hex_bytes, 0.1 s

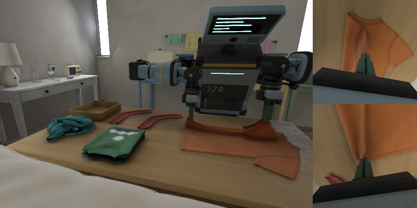R 164 294 792, 0 100 0, -25 0 -97, 3. L 438 249 668, 1 100 0, -24 0 -97, 2. Base. Camera 354, 0 27 96, 100 0 0

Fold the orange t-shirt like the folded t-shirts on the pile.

8047CD7EC800800800F568017A27C8800800800FFF800800800
